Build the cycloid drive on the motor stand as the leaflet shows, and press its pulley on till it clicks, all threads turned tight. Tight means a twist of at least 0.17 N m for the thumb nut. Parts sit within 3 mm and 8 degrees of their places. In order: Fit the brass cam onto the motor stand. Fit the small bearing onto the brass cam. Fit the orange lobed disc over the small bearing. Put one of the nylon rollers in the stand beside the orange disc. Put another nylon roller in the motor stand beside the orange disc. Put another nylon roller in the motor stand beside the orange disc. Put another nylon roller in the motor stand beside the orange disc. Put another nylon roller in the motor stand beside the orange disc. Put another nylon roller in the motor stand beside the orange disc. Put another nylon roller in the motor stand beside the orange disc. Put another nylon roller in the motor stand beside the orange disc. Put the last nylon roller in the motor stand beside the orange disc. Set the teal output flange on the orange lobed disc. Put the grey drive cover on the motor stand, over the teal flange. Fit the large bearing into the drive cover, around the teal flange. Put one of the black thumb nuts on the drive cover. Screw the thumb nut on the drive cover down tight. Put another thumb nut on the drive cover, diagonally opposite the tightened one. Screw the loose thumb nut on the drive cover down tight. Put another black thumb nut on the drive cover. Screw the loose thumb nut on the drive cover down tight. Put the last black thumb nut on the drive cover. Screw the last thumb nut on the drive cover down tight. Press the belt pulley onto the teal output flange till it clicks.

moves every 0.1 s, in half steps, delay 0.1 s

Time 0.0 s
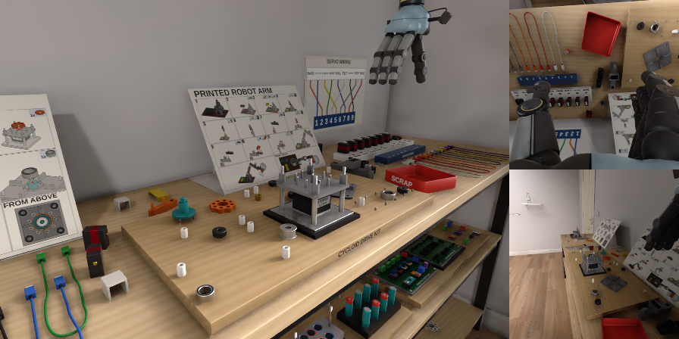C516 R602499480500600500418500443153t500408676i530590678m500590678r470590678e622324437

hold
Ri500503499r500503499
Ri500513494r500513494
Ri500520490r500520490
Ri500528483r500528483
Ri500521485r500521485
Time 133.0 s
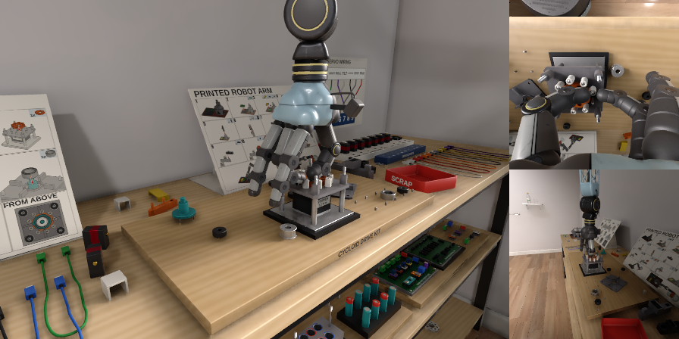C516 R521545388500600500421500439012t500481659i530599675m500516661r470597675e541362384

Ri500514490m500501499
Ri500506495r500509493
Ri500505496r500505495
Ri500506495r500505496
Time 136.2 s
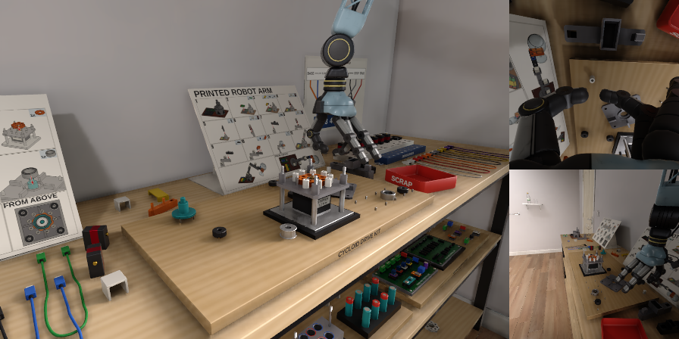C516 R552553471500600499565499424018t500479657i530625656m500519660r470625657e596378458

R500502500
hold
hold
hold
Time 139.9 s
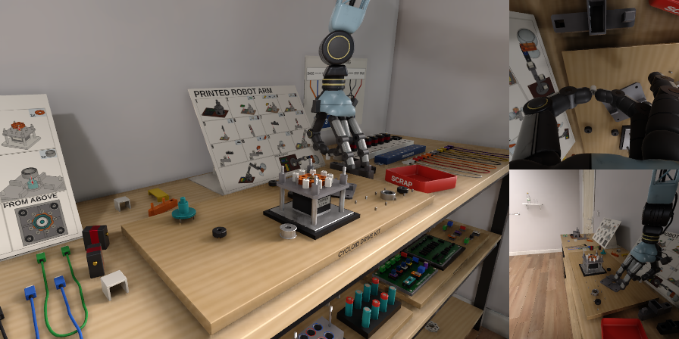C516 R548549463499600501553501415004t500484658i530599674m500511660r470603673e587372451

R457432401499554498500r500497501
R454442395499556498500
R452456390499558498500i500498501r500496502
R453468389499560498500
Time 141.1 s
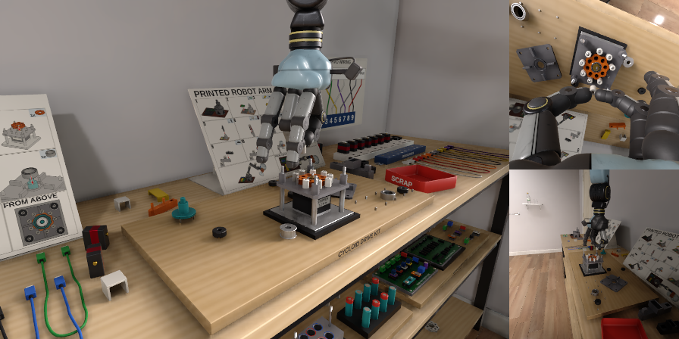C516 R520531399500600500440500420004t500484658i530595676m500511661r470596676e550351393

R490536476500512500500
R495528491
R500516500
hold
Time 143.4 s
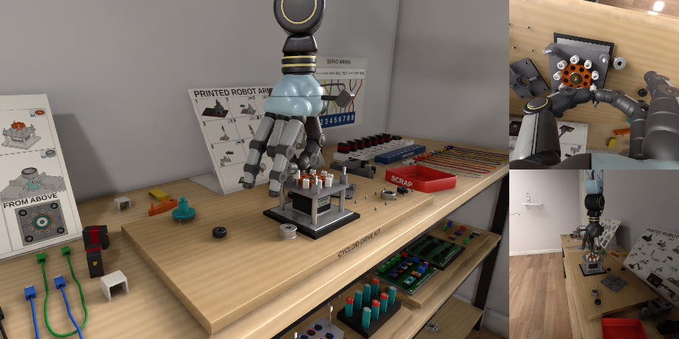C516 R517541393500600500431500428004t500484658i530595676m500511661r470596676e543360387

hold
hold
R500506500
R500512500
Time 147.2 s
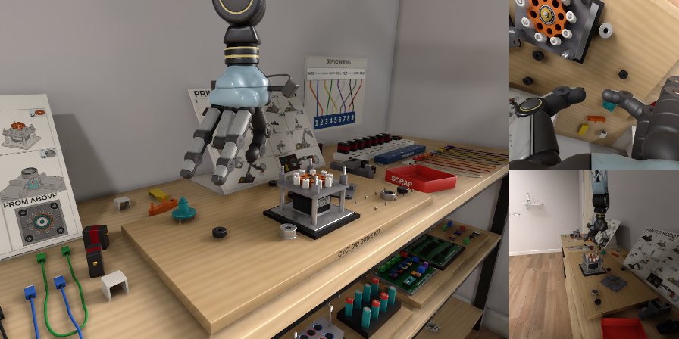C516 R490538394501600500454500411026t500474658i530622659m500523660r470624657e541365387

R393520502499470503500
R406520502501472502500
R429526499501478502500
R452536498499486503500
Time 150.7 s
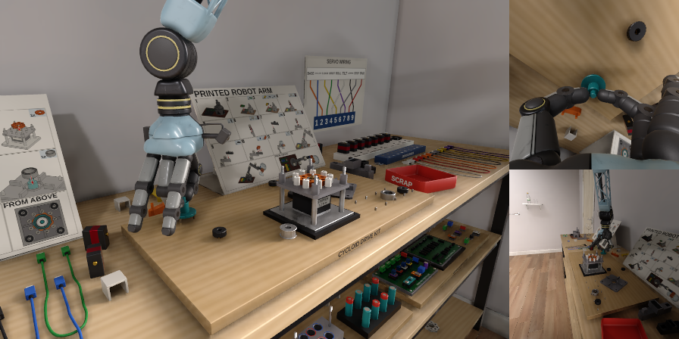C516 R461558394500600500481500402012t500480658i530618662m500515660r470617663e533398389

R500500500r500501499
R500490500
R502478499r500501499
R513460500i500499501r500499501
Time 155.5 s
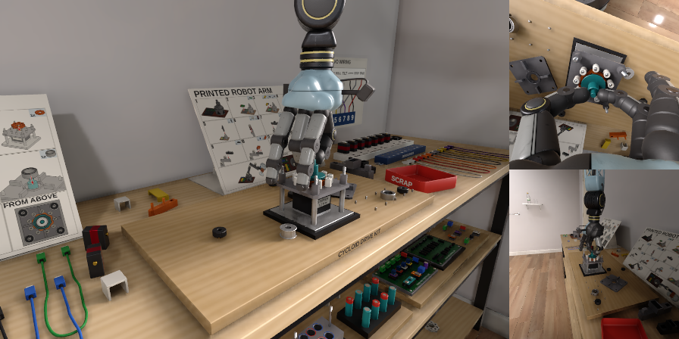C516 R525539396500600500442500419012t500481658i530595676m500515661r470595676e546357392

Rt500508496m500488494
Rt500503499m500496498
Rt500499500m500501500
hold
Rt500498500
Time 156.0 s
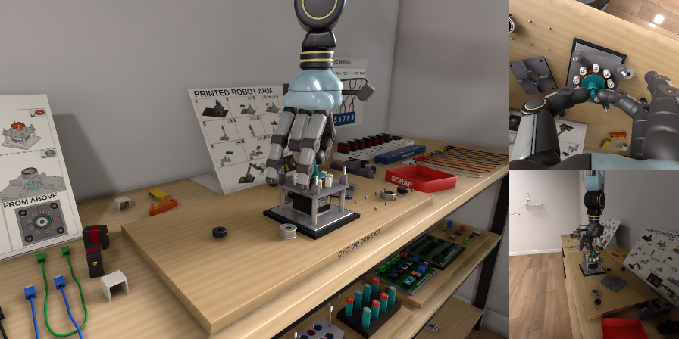C516 R525539397500600500442500419012t500480659i530595676m500516661r470595676e546357392

Rm500502500
Rt500496500m500504500
Rt500494500i500510495m500507500r500510495
Rt500496500i500518490m500505500r500518490
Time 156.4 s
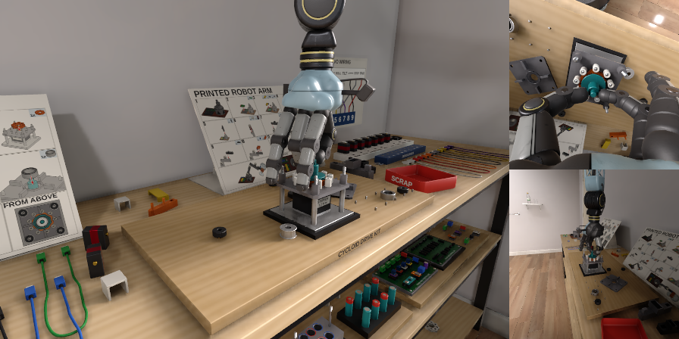C516 R525540397500600500442500419018t500478659i530596676m500518661r470596676e546357392

Ri500519489r500519488
Rt500500499i500516489r500516489
Ri500512490r500513490
Ri500509493r500509493
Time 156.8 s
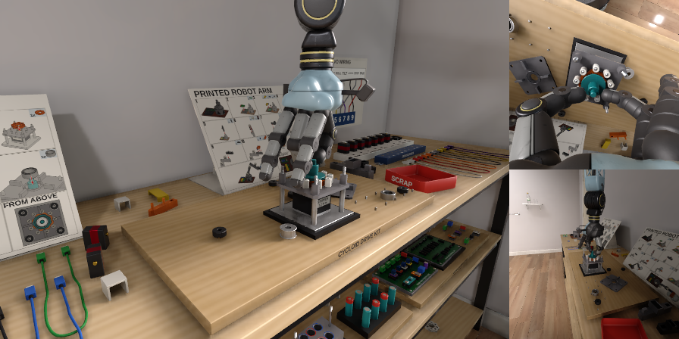C516 R525540397500600500442500419024t500475658i530617663m500522661r470617663e546357392

hold
Ri500503498
Rr500501499
Rr500501499
hold
R500494500t500497500i500501499m500503499
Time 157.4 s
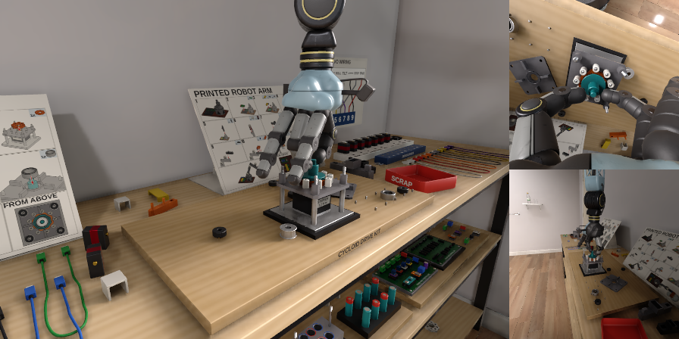C516 R525540397500600500442500419024t500475657i530624658m500522661r470624657e546357392

R500484500t500494500m500507499
R502472504500502500500t500490501m500510500
R505462509500508500500t500489503m500511503
R510466520500520500500t500488508m500511508
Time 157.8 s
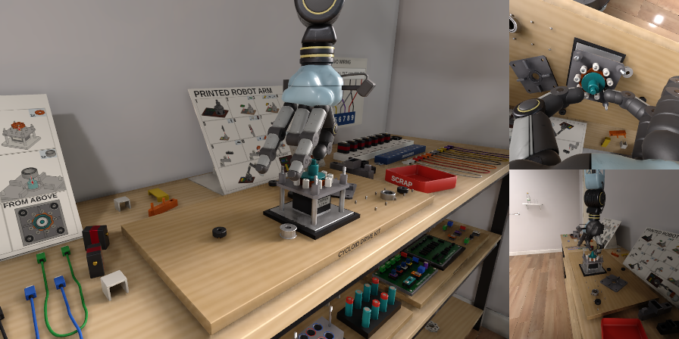C516 R525537397500600500442500419035t500470658i530623658m500528660r470624657e548354391

R515480533500532500500t500488512m500510512
R525496548500546500500t500488515m500507512
R532506562500560500500t500488511m500511510
R537516571500572500500t500489506m500512506
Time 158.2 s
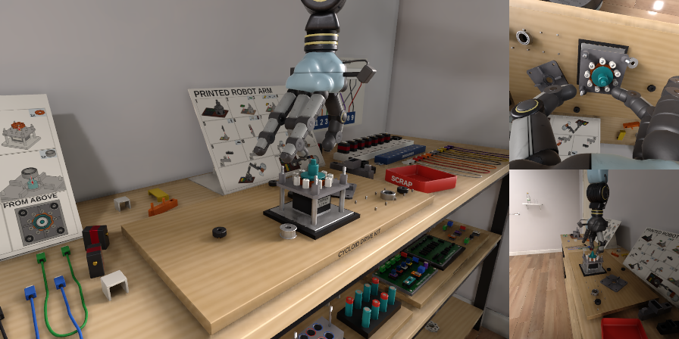C516 R528532403500600500426500433064t500455670i530623658m500542672r470624657e552350395

R541524578498580501500t500489502m500513503
R541532582498582501500t500489500m500511501
R542538584499582503500t500489499m500511500
R540540576501576502500t500491499m500509499
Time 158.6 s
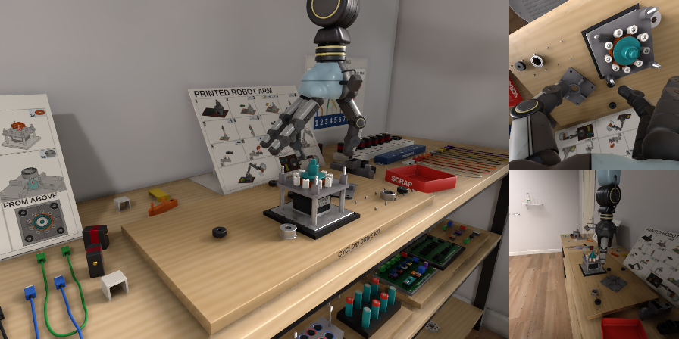C516 R536537418499600500402499481093t500441677i530623658m500557678r470624657e556354408

R534538566501566502500m500506500
R527538551501552502500t500497500m500503500
R519542537501536502500
R511542521501522502500
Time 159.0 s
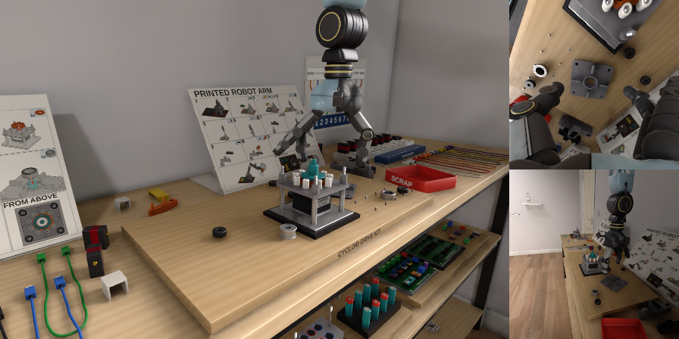C516 R543545432498600500404498529109t500433676i530623658m500565678r470624657e560362420

R505534509
R501520502
hold
hold
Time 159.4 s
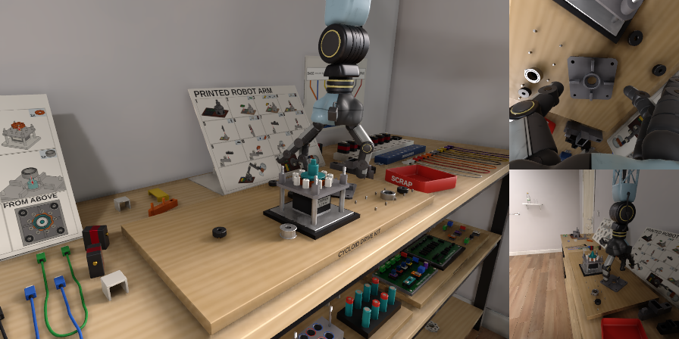C516 R544552435497600501408497538110t500432676i530623658m500565678r470624657e560368424

hold
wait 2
R503508501
R504518503
R505532504
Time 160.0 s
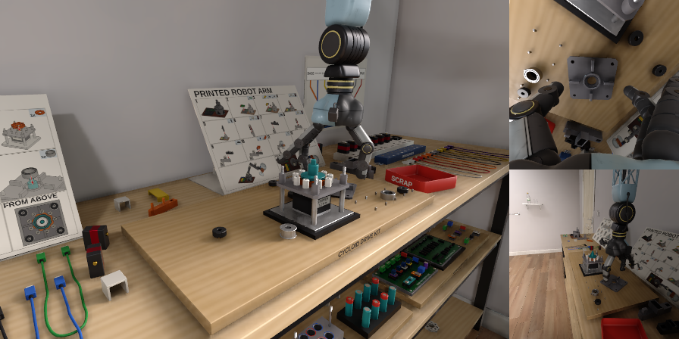C516 R545552435497600501408497538110t500432676i530623658m500565678r470624657e560369425

R503538505500502500500
R502534504
R500524500
R502512499
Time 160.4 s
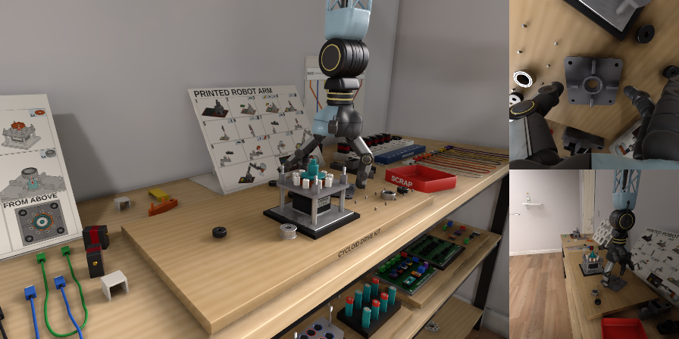C516 R545559436497600501408497539110t500432676i530623658m500565678r470624657e559375427

hold
hold
hold
Rt500506500m500497500
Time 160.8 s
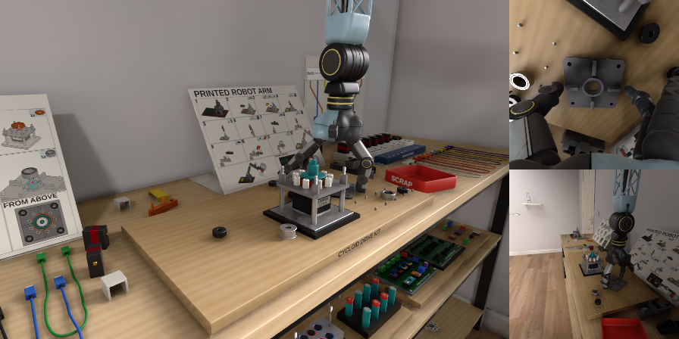C516 R545561436497600501408497539110t500432676i530623658m500565678r470624657e559377428

R497498499t500507500m500495500
hold
Rt500502500m500495500
Rt500501500m500495500
Rt500501500m500495500
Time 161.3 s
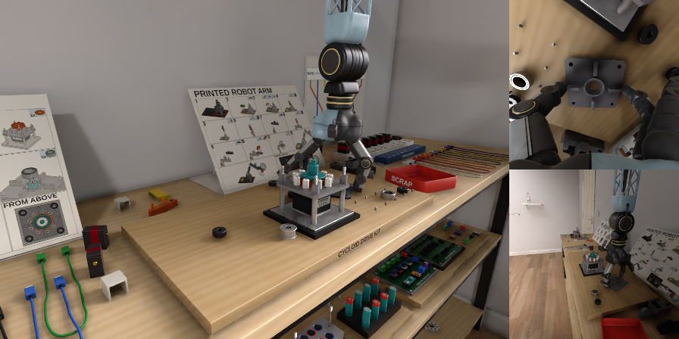C516 R545560435497600501408497539099t500438676i530623658m500560678r470624657e559377427

Rt500503500m500501500
Rt500506500i500500499m500490500r500498502
Rt500513500i500496503m500477498r500493506
Rt500520499i500493506m500466496r500493506
Ri500493505m500469496r500492506
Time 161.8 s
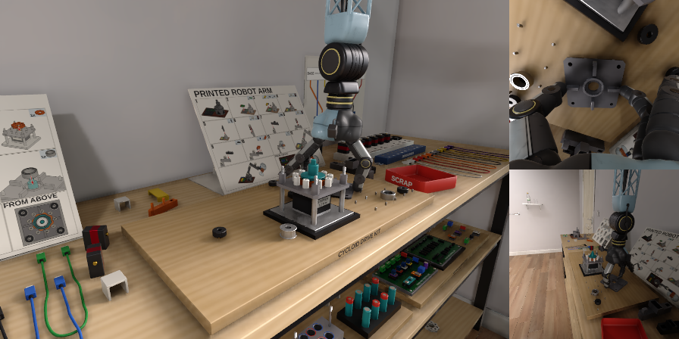C516 R545561436497600501408497539095t500439676i530618663m500556678r470621660e559377427

Rt500523499i500495504m500467496r500492506
Ri500495503r500492506
Ri500493504r500492505
Ri500496503r500492505
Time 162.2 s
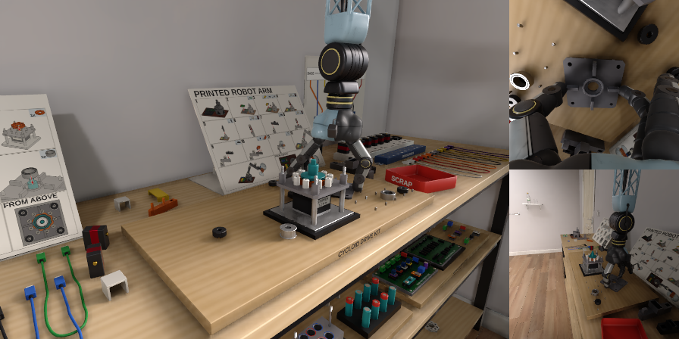C516 R545560436497600501408497539094t500439676i530610669m500556678r470611668e559377427

Rr500492505
R500490500r500492505
R500478500r500493504
R497456495500502500500
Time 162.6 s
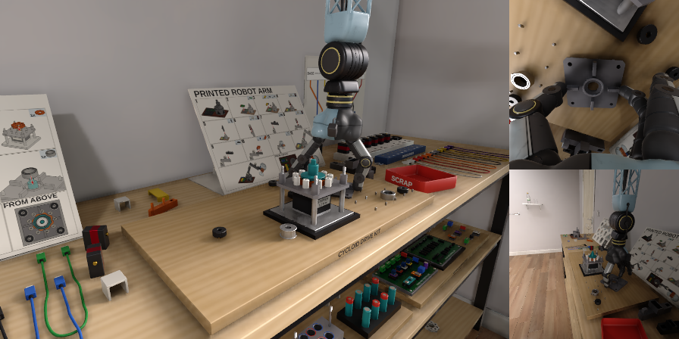C516 R545559436497600501408497539094t500439676i530607671m500556678r470602673e559376427

R494438485500504500500
R484416470500510500500
R480406457500514500500r500498501
R471400445502520499500
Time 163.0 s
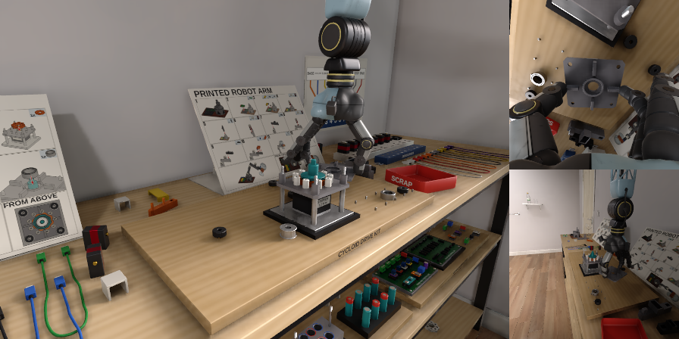C516 R543546431497600501410497543094t500439676i530608671m500556678r470599675e560365422

R468408433501522497500
R457426418499528498500
R452448408499532498500e465456376
R451474406499534498500e458480377
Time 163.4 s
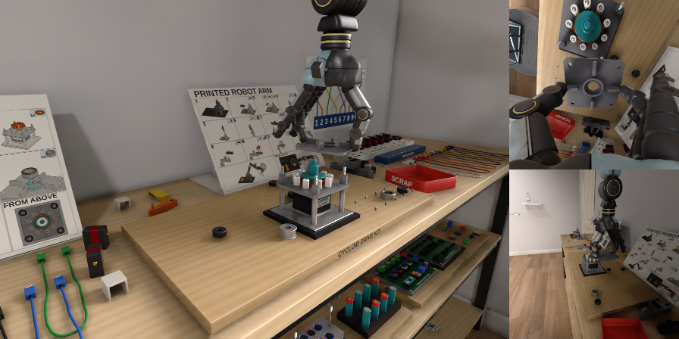C516 R536529417497600502419497558094t500439676i530608671m500556678r470597676e557348403

R452490408500530500500
R461502426500524500500
R472506447500518500500
R484514470500510500500
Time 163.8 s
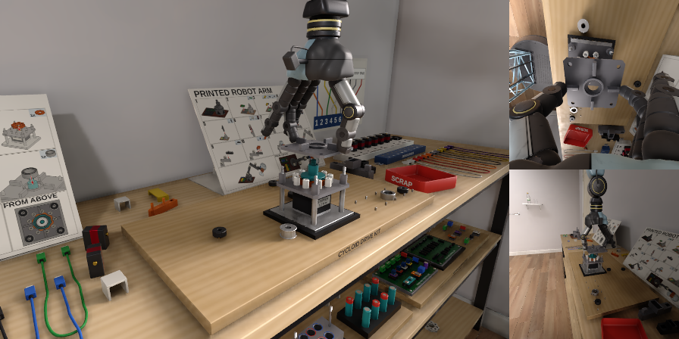C516 R527527400498600502432497573094t500439676i530608671m500556678r470597676e550345382

R493518486500504500500
R498518496
R500514500
R500512500
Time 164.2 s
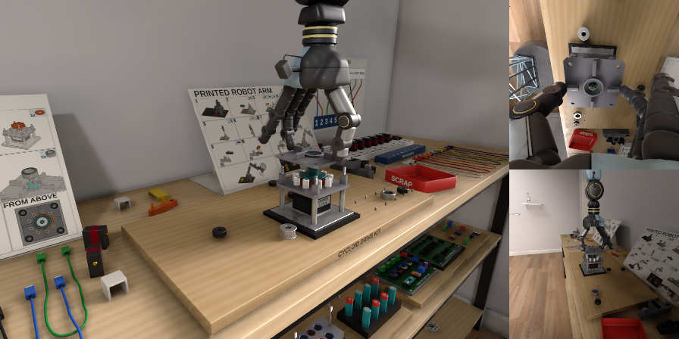C516 R525530397498600502435497576094t500439676i530608671m500556678r470597676e547348377

R500510500
R500508500
hold
hold
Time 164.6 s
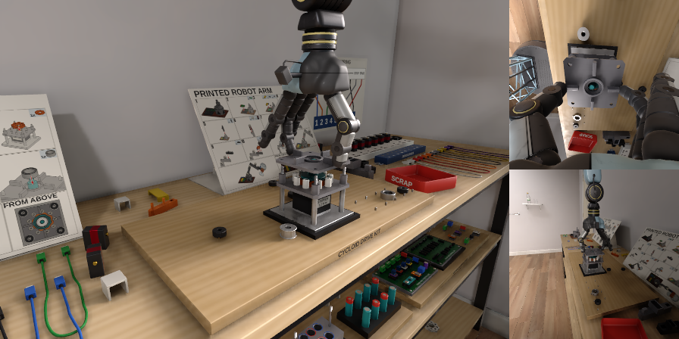C516 R525532397498600502435497576094t500439676i530608671m500556678r470597676e546350379

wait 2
R502500499
R503502496500502500500
R503506496
R502510499
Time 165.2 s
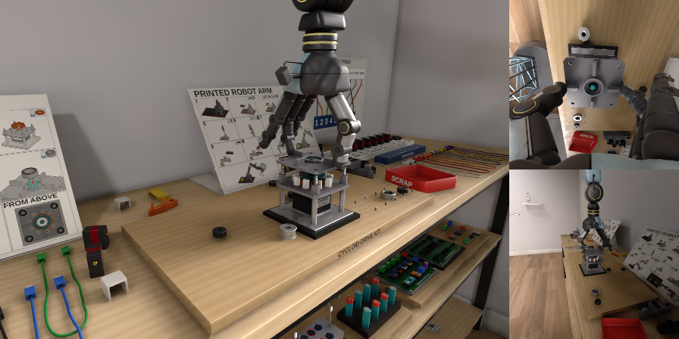C516 R525533396498600502435497576094t500439676i530608671m500556678r470597676e546350379

R501510502
R501510502
hold
hold
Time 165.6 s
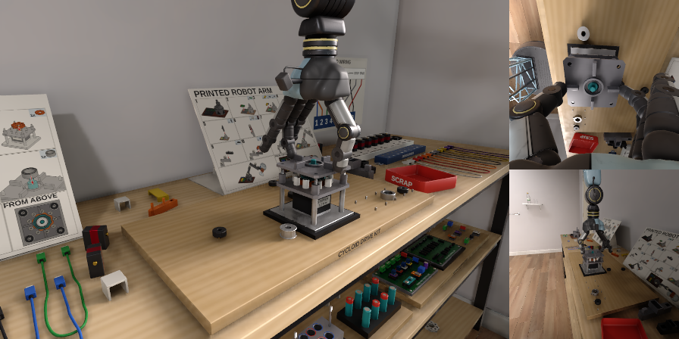C516 R525535397498600502435497576094t500439676i530608671m500556678r470597676e545352380

hold
hold
R502506499
R502510499
R500514500
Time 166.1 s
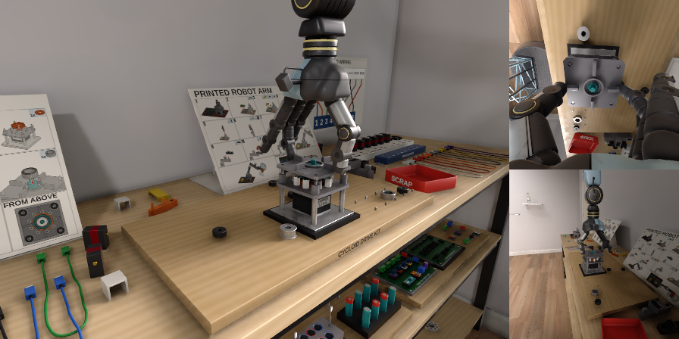C516 R525535396498600502435497576094t500439676i530608671m500556678r470597676e545353381

R500514500
hold
hold
hold
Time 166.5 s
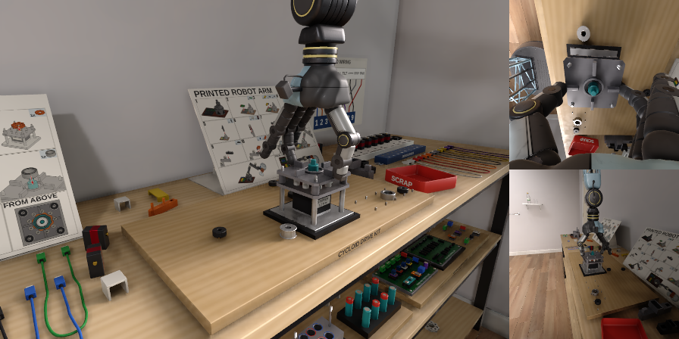C516 R525538396498600502435497576094t500439676i530608671m500556678r470597676e544355382

hold
Rt500517500m500475498
Rt500506500m500491500
Rt500499500m500500501
Rm500501500
Rt500499500
Rt500499500
Rt500497500m500502500
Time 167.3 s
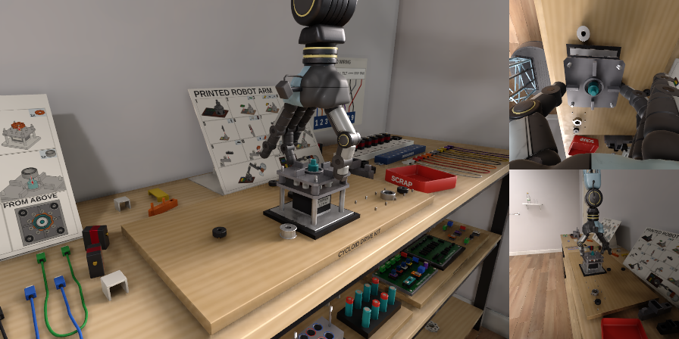C516 R525538396498600502435497576098t500437676i530608671m500559678r470597676e544355382

Rt500493500i500506496m500507500r500509495
Rt500491500i500507495m500511500r500516490
Rt500494500m500508500r500516490
Ri500510492r500516489
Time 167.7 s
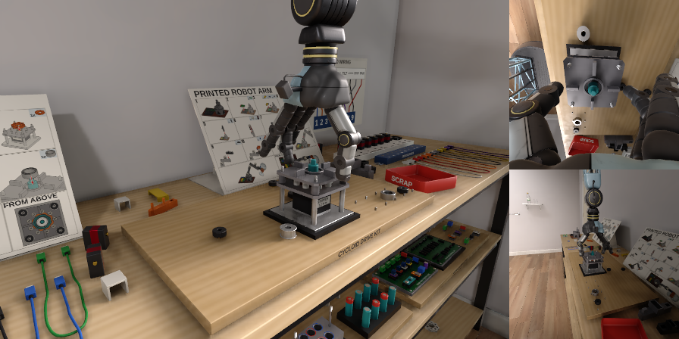C516 R525538396498600502435497576113t500430676i530612667m500567678r470608670e544355382

Ri500509492r500513490
Ri500509493r500509492
Ri500509492r500505495
Ri500507494
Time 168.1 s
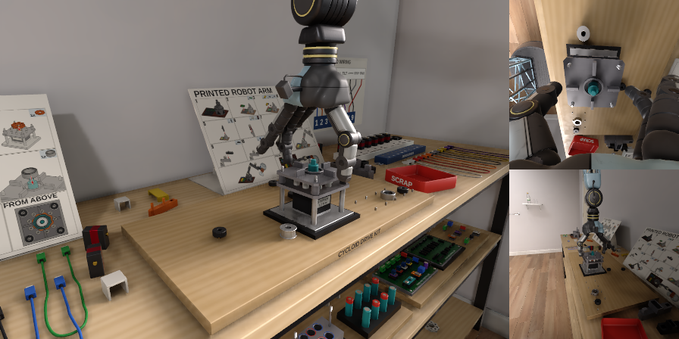C516 R525538396498600502435497576116t500429676i530619662m500568678r470622659e544355382

Rr500502499
Ri500503497
Ri500501499
Ri500501499
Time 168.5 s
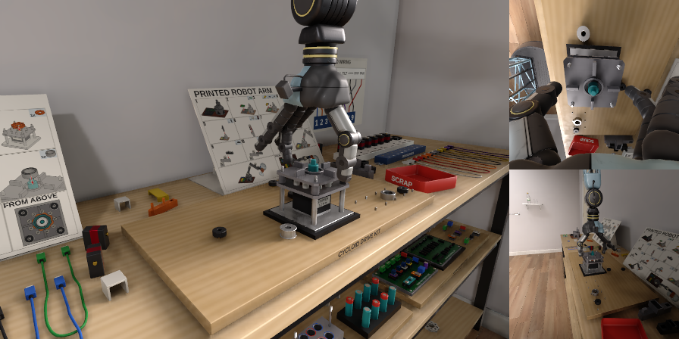C516 R525538396498600502435497576116t500429676i530624658m500568678r470625656e544355382

hold
R500496500t500504500m500497500
R500486500t500507500m500494500
R505478502500498500500t500510500m500491500
R514474506500494500500t500510500m500489500
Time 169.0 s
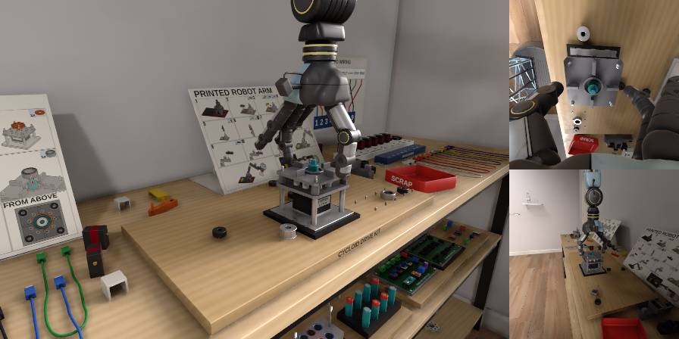C516 R525536396498600502435497576108t500433676i530623659m500564678r470625657e544354381

R527480513500488500500m500489500
R542488523500482500500t500506500m500489500
R564498532500474500500t500506500m500489497
R580500542500468500500t500507500m500488492
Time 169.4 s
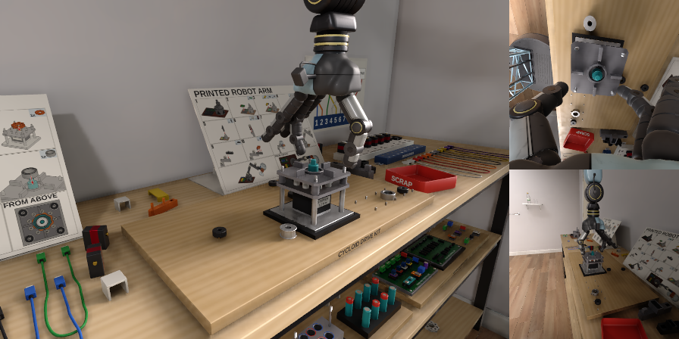C516 R532533400498600502428497569087t500441676i530623659m500551678r470625657e548350386

R595502548499464498500t500508500m500488487
R600504549497460499500t500508498m500489485
R600518549497460499500t500509493m500490490
R598536550499460498500t500511488m500497495
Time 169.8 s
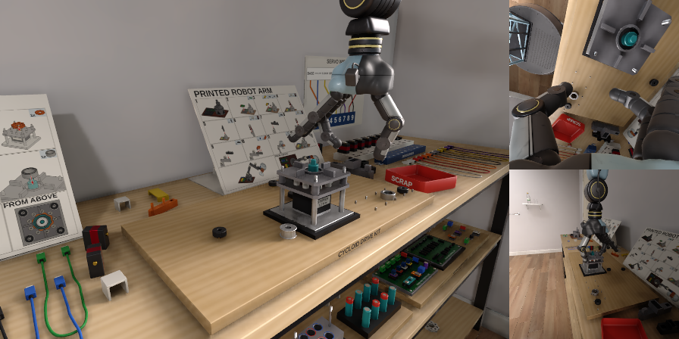C516 R551534409498600501412497548061t500450675i530623659m500535663r470625657e558349406

R588552544499464498500t500511485m500497499
R578562538498468496500t500511487m500497499
R561566531498476496500t500508494m500499499
R543564522499484498500t500500505i500500499m500494498r500499501e506568551
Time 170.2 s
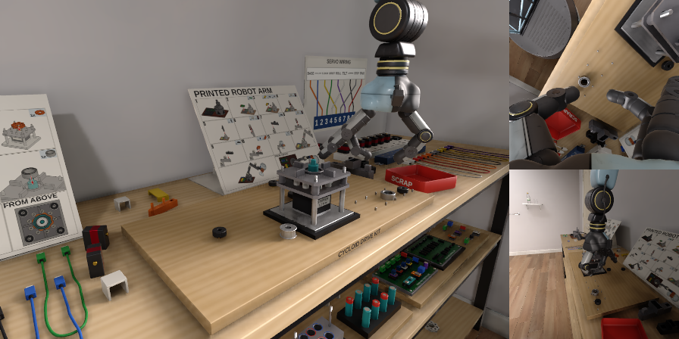C516 R568544418499600500403499524042t500465659i530623659m500531660r470625657e565358425

R523552510500492500500t500494505i500502498m500499500r500500499e502556535
R509536504t500498499e499538519
R501520502t500502496r500501499e497522506
R500508500502500499500t500504496e496508502
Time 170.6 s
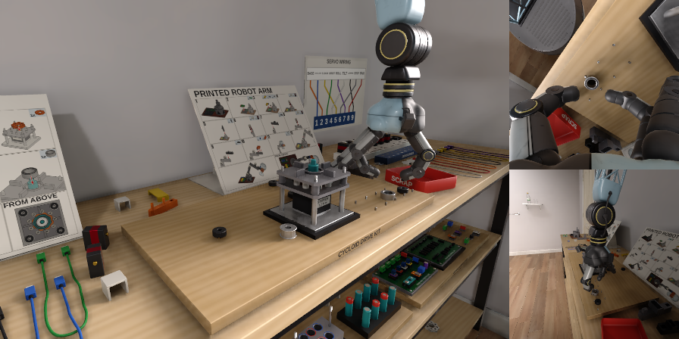C516 R573554420500600500402500519042t500463661i530622660m500529660r470621660e566370433

Rt500503498e497502499
Rt500503499
Ri500504497r500503497
hold
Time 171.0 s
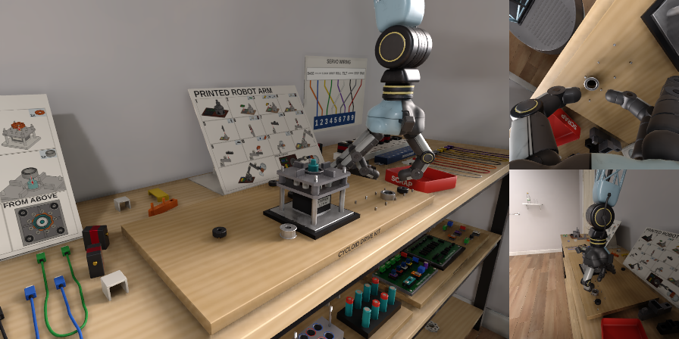C516 R573555420500600500402500519039t500467658i530622659m500529660r470622659e566371433

Ri500502498r500503497
hold
Rr500504496
R502502499
R503508501
R504516503
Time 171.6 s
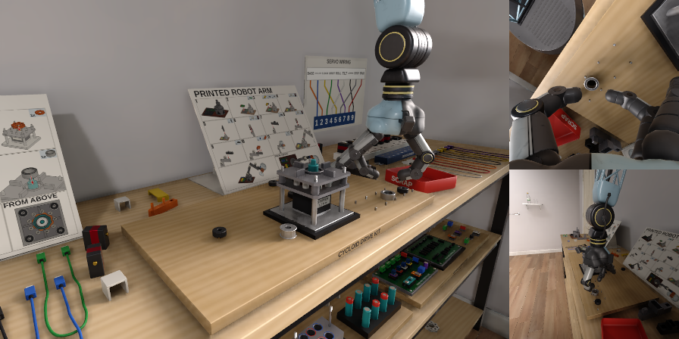C516 R573555420500600500402500519038t500468658i530625656m500529660r470622659e566371433

R504530503
R504538500
R503534501
R500524500
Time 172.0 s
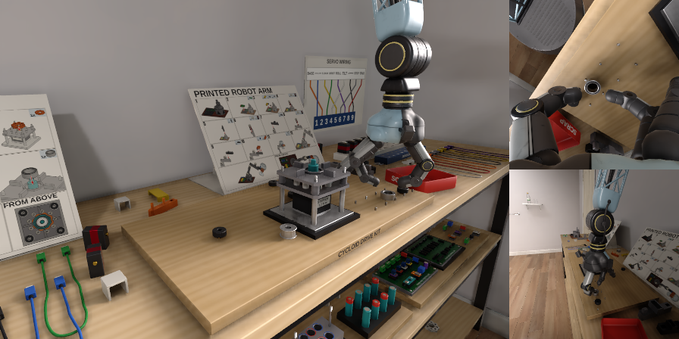C516 R574560421500600500402500519038t500468658i530625656m500529660r470622659e565377435

R500512500
hold
hold
hold
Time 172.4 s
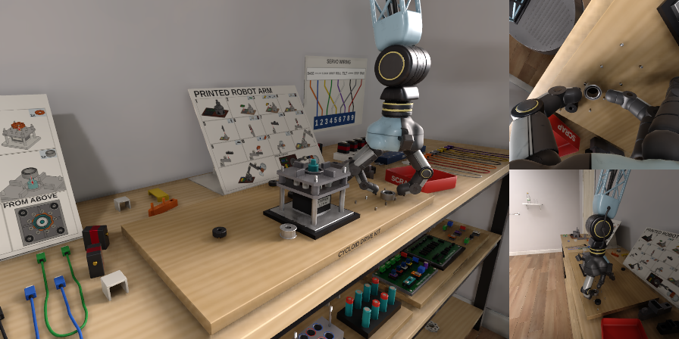C516 R574564421500600500402500519038t500468658i530625657m500529660r470622659e565380435

Rt500502500m500499500r500503497
R501500502t500505500m500495500
Rt500505500
Rt500504500m500495500r500503497
R500500500t500503500m500495500
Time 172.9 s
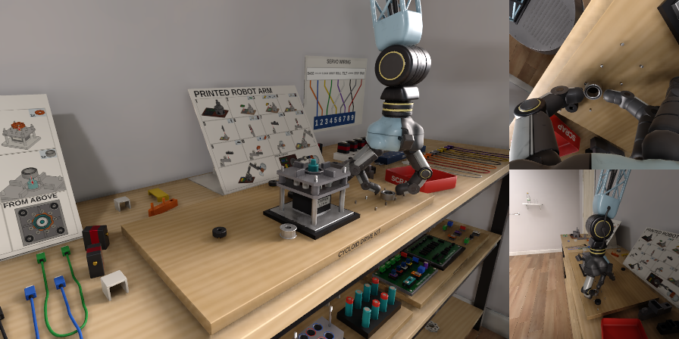C516 R574564421500600500402500519030t500472658i530625657m500525660r470621660e565380435

Rt500503500m500495500
Rt500503500m500495500
Rt500500499m500499501
Rt500502498i500498502m500495498r500503497
Rt500505497i500493506m500490495r500499501
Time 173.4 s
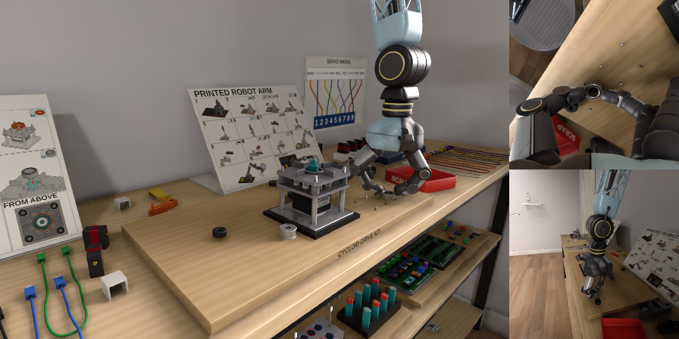C516 R574563421500600500402500519024t500474658i530625657m500521661r470621661e565380435

Rt500508496i500493506m500487492r500495504
Ri500493506m500487493r500493505
Rt500509496i500492506m500485493r500492506
Ri500492506r500492505
